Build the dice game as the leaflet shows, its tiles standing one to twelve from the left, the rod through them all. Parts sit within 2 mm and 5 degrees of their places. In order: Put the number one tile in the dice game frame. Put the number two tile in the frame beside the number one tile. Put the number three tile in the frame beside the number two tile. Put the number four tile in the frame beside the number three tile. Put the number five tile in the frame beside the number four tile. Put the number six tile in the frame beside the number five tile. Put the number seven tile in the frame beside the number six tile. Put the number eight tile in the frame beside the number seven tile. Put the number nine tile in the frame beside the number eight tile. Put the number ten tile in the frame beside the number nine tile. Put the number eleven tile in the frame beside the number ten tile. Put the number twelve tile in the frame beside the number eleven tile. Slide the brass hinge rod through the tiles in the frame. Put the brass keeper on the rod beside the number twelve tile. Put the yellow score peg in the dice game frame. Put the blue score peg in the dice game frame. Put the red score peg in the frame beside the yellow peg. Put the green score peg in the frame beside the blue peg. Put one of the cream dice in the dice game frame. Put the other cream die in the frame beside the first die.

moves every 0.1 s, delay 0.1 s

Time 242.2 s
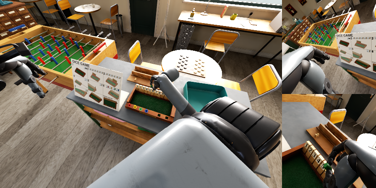C554 R516646364469594485489512599002t517532607i525557609m506545564r486543557e573619266 L407571309501600499556499417096t517513622i529394623m506393625r482393621e375556217 E466554

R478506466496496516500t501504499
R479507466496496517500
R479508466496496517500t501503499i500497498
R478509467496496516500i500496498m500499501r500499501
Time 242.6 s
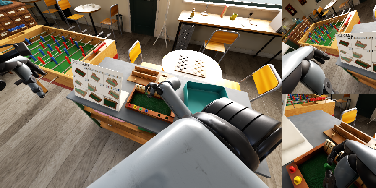C554 R506648349448582477479514597002t517532608i525557609m506545564r486543557e572619252 L407571309501600499556499417096t517513622i529394623m506393625r482393621e375556217 E466554

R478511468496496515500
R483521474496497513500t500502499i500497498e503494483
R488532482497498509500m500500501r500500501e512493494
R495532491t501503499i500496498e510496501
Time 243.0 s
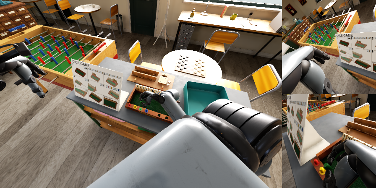C554 R497655336434569470472514595002t517532608i525557609m506544565r487542558e574616245 L407571309501600499556499417096t517513622i529394623m506393625r482393621e376556217 E466554

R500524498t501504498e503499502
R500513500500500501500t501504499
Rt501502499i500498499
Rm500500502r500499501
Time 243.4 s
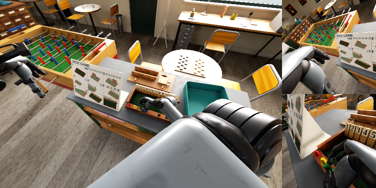C554 R495664334432567469471514595002t517532608i525557609m506544565r487542558e574616245 L407571309500600499556499417096t517513622i529394623m506393625r482393621e375556217 E466554

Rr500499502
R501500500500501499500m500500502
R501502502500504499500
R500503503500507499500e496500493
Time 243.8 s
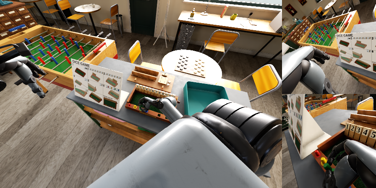C554 R496664335432567470472514595003t518531608i525557609m506544568r487541560e573616245 L407571309500600499556499417096t517513622i529394623m506393625r482393621e375556217 E466554

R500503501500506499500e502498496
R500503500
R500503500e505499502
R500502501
